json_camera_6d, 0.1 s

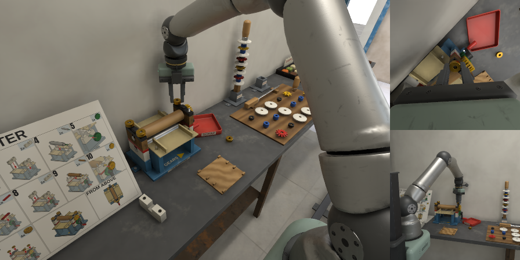R -63 -110 769, -2 78 62, 99 -5 11, 25. Base. Camera 569, 2 -78 -62
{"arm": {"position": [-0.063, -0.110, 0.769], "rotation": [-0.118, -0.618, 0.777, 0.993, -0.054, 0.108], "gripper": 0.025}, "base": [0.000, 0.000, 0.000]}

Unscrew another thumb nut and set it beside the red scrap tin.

{"arm": {"position": [-0.062, -0.110, 0.769], "rotation": [-0.556, -0.526, 0.644, 0.831, -0.329, 0.449], "gripper": 0.000}, "base": [0.000, 0.000, 0.000]}
